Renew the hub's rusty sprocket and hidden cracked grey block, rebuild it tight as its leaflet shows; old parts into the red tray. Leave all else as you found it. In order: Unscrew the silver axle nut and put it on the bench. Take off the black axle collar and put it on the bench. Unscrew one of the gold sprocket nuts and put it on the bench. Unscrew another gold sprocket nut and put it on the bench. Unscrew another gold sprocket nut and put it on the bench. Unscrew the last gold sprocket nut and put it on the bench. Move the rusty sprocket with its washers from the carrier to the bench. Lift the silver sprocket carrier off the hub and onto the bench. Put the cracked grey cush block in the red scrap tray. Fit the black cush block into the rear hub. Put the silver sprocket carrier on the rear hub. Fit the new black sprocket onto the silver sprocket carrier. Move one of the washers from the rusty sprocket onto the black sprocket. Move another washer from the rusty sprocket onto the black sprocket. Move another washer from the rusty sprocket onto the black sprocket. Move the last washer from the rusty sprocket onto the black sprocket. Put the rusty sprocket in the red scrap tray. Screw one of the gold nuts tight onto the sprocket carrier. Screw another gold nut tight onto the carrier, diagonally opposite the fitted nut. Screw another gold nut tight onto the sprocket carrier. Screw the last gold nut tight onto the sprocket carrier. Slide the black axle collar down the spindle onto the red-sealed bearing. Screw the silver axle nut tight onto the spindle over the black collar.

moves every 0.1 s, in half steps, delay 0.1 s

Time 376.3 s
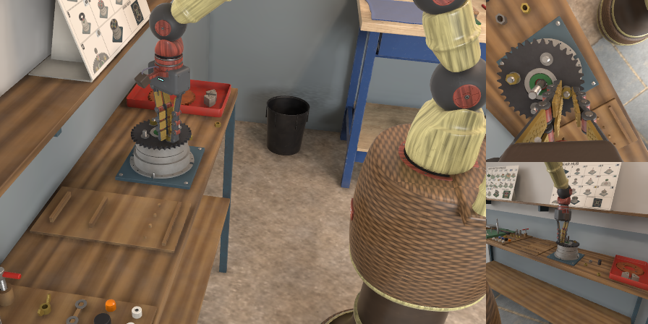C533 R462675545500600500577500436016e543548541

hold
hold
R500502504
hold
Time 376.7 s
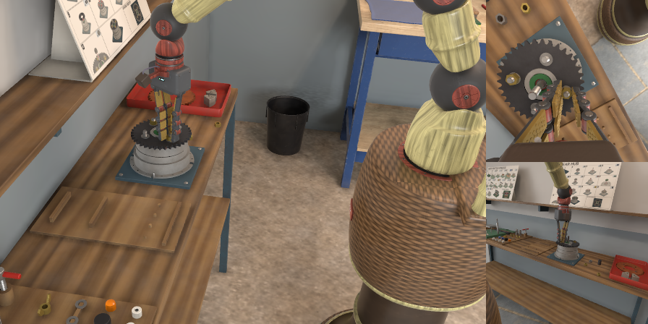C533 R462675546500600500577500437016e544547541

hold
hold
R497502502500500500510
R491502501500500500508
R488504500
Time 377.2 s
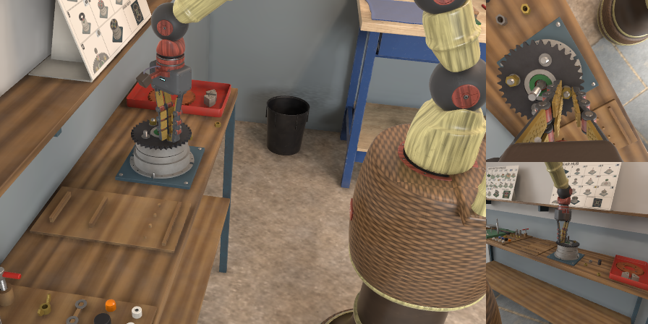C533 R463675546500600500577500436016e544547541

R488504500
R491504501500492500500
R497506502500452500500
R498504501499408498500
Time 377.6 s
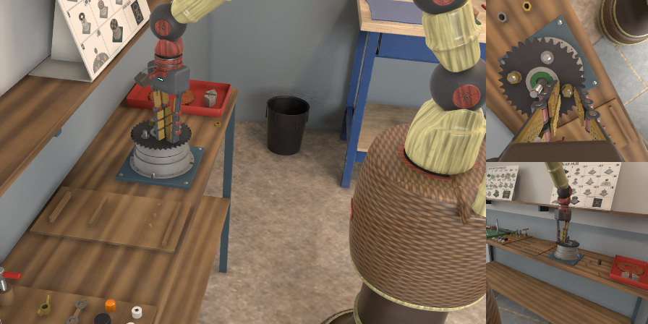C533 R461674545499600500581501442024e544548541

R501504502499388498500
R499504503500386500500
R499504503500386500500
R498504504500384500500
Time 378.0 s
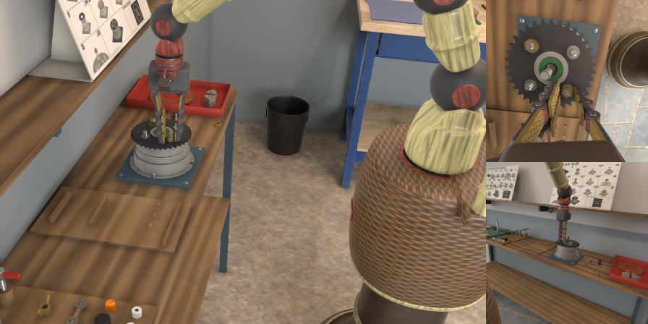C533 R462675545499600500598501520024e544548541

R498504504500384500500
R498504504500386500500
R498504504502386499500
R498504504501384497500
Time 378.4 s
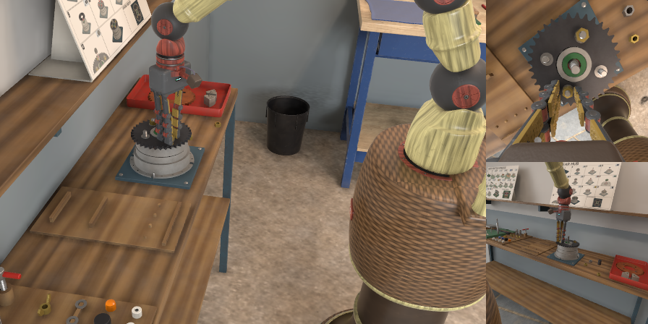C533 R462674545499600499548501588024e544547541

R498504504499384498500
R496504505500386500500
R496504505500386500500
R495504503500384500500
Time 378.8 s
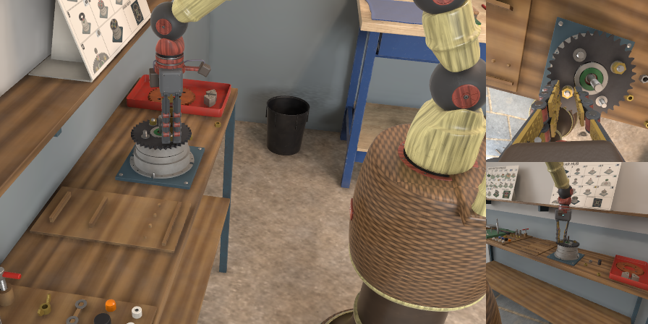C533 R462674546500600499464501593024e544548541

R495504503500384500500
R495504503500394500484
R497504502502434499500
R497504502502476499500
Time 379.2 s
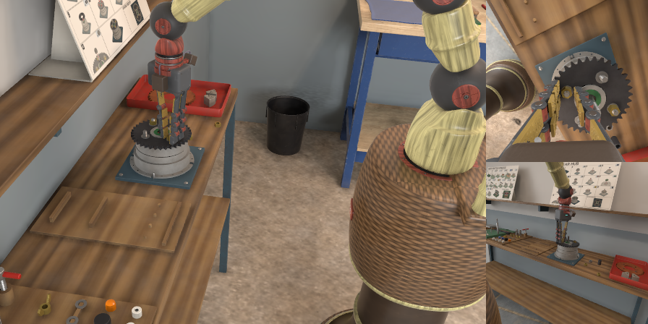C533 R462674546500600499408501539024e543548541

hold
hold
hold
R497504502499522498500
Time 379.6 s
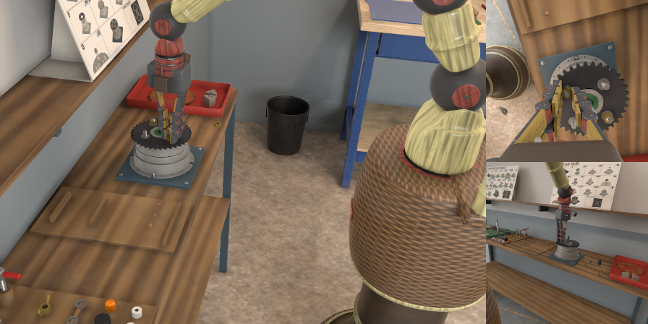C533 R462674546501600500406501534017e543548541

R497504502499544498500
R497504502500552500500
R497504502500552500500
R497504502498550501500
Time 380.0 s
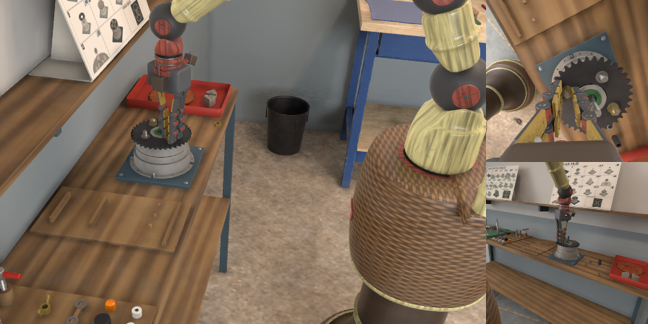C533 R462674546501600500421501561016e543548541

R497504502497550499500
R497504502499550498500
R498504501499550498500
R498502501500550500500
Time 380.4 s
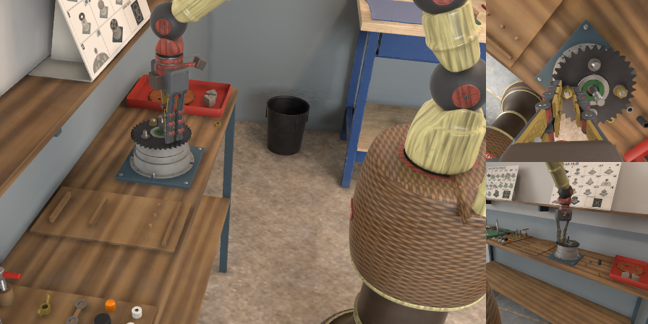C533 R462674546500600499450501586016e544548541

R498502501500552500500
R497502499499552498500
R497502499499550498500
R497502499499550498500
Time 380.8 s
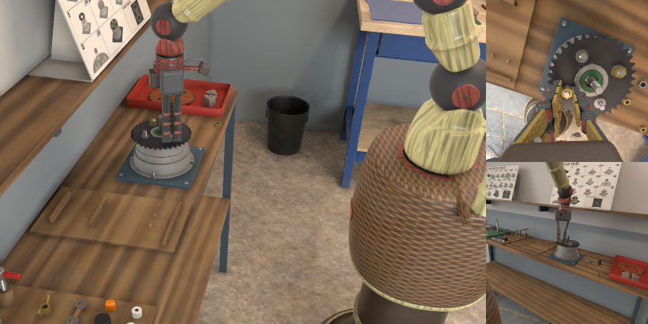C533 R462674546500600499491501600016e544548541

R497502499500550500500
R497502499500550500500
R497502499499550498500
R497502499497550499500
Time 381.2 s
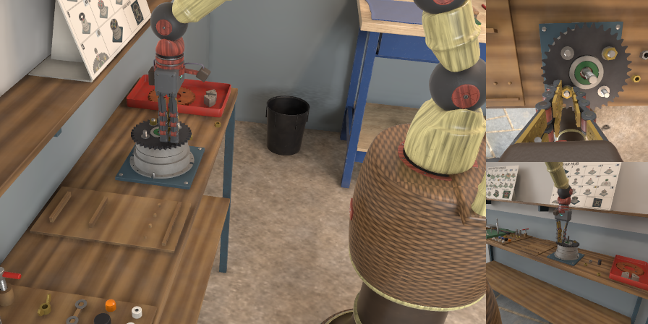C533 R462675546500600500524500597016e544548541

R497502499498550501500
R497502499500552500500
R497502499499552498500
R497502499497550499500
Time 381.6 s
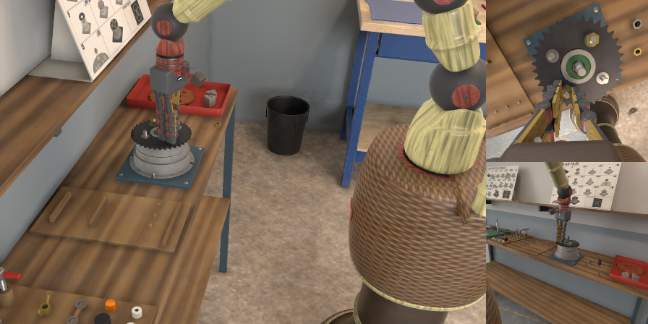C533 R462675545499600500559500581016e544547541

R496502500497550499500
R496502500499550498500
R496502500500550500500
R496502500500550500500
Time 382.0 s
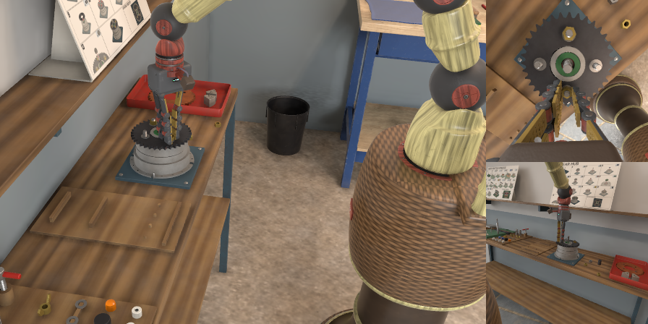C533 R462675545500600500585500553016e544548541

R496502500498552501500
R496502500498552501500
R496502500497548499500
R498502504500496500500
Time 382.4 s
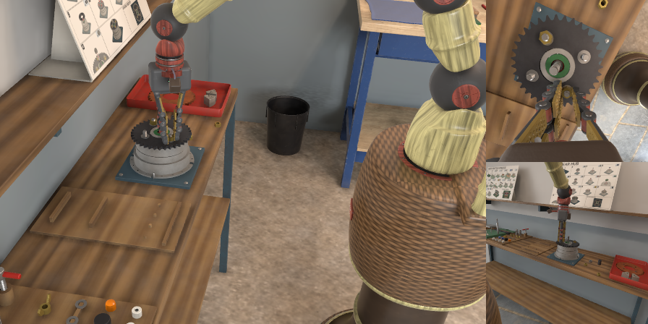C533 R462675545499600500598501518016e544548541

hold
R498502504
hold
hold
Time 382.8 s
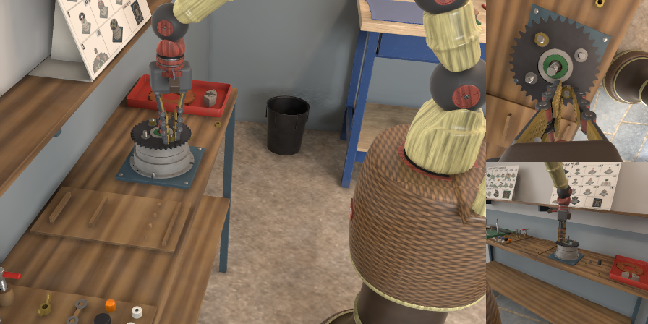C533 R462675545499600500597501523016e544547541

R494502501499514498500
R493500500498528497500
R494500501499524498500
hold
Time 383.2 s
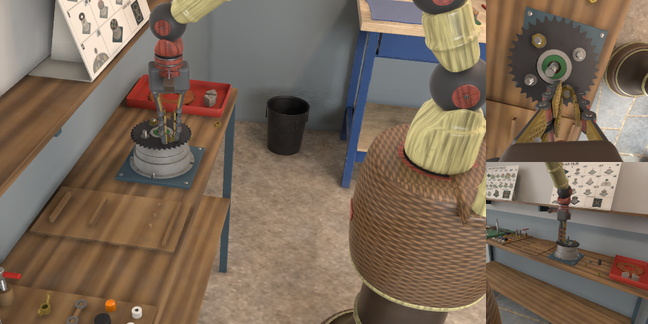C533 R462675545500600500599500511016e543548541

hold
R497500502500512500500
R497500502499522498500
hold
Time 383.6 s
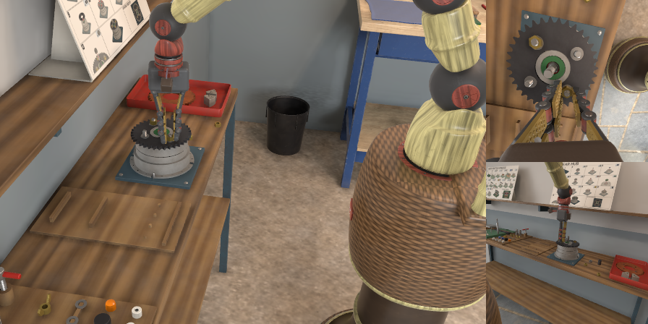C533 R462674545500600499600500503016e543548541

R497500502500508500500
hold
hold
R499502503500500500500
hold
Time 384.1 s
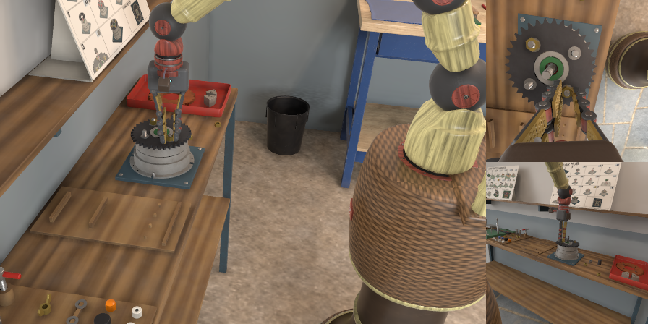C533 R462674545500600500600500501016e544548541

hold
hold
R500502504500500500500
hold
R498502504
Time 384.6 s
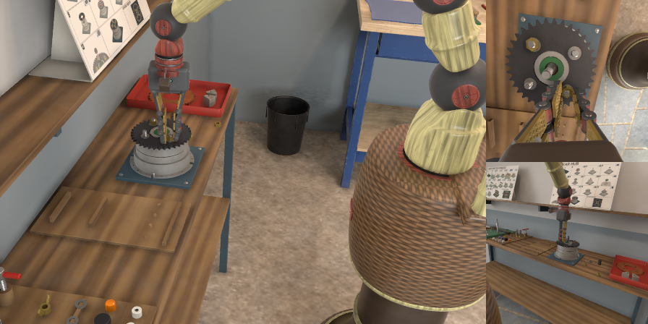C533 R462674545499600499600501502016e544547541

hold
R498502504500502500510
hold
hold
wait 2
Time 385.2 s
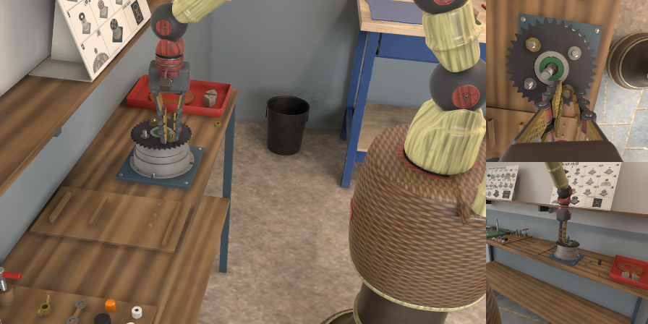C533 R462674545499600499600501501018e544547541

hold
hold
hold
hold
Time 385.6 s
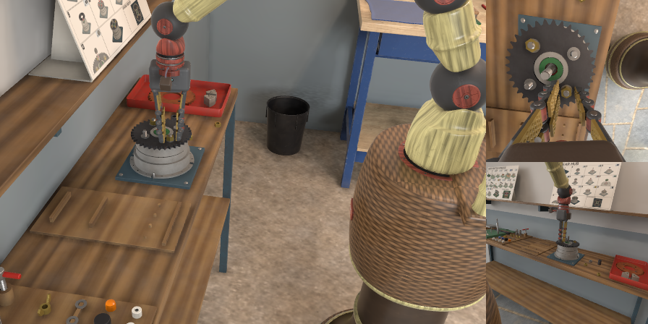C533 R462674545499600500600501501026e544547541

hold
R497494502
R494480501499502498504
R495456503501500497500
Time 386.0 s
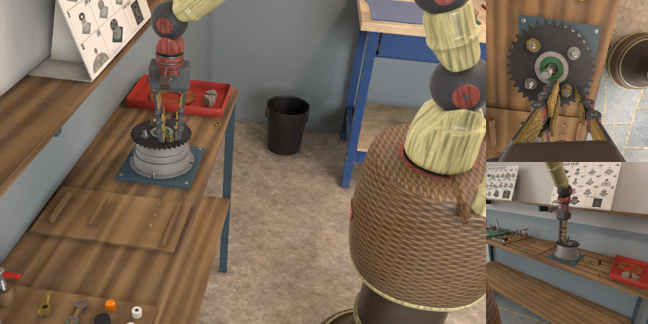C533 R462672545499600499600501500026e545546541

R498442513501492497500
R504450537499470498500
R508470563499446498500
R510504587499426498500
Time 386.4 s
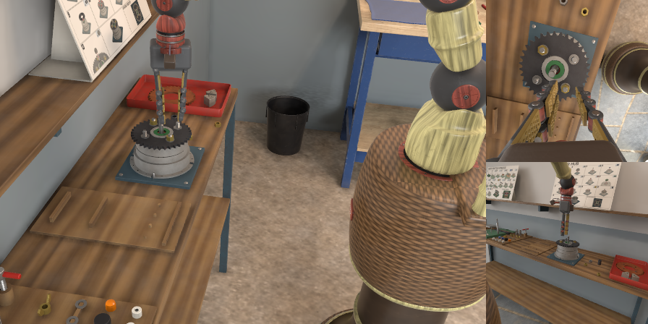C533 R464660555500600499596500529030e549542543

R512534602499412498500
R516558605502408499500
R515566598502410499500
R516578588502418499500
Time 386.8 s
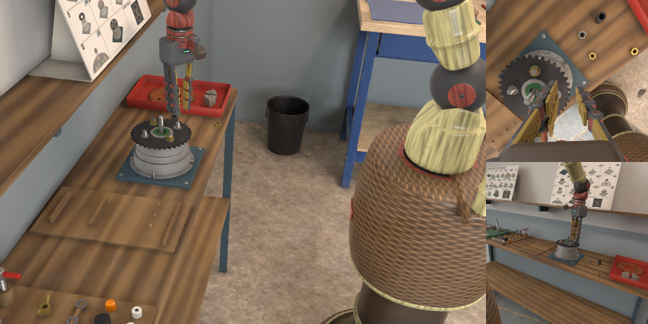C533 R468670574500600499563501578030e547548554

R511586580500428500500
R510588567502440499500
R506580552503454501500
R501558532503472501500
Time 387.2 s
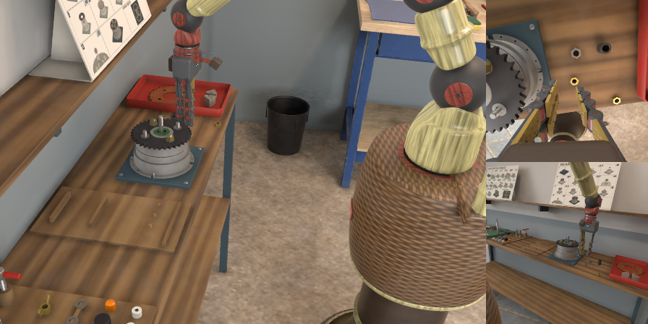C533 R471688588501600499522501598030e542558563

R499534514503486501500
R498516504
hold
hold
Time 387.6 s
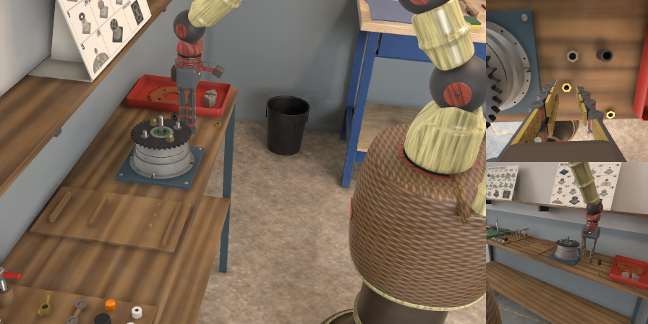C533 R471692590500600500515500599030e541560564

hold
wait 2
R497506502499510498500
R497508502499524498500
R495512503500544500500
